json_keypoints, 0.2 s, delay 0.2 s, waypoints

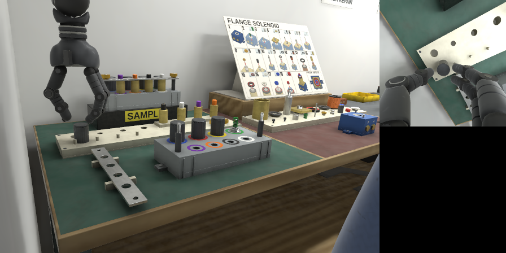R 760 271 96, 0 0 -100, -50 -86 0, 40, tips 0 -32 176, 15 31 178, -15 30 178. Base. Camera 55 386 268, 81 -51 -28, -52 -85 4
{"arm": {"points": [759.8, 270.6, 215.5, 775.1, 296.6, 95.5, 744.8, 244.6, 95.5], "thumb": [0.0, -32.2, 176.5], "index": [15.2, 30.9, 177.9], "middle": [-15.2, 30.3, 178.0]}, "base": [0.0, 0.0, 0.000]}

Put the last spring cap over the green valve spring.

{"arm": {"points": [759.7, 270.5, 192.7, 775.7, 296.3, 72.7, 744.7, 243.9, 72.7], "thumb": [0.0, -32.5, 176.4], "index": [15.2, 31.4, 177.8], "middle": [-15.2, 30.5, 177.9]}, "base": [-0.8, -0.5, 0.000]}
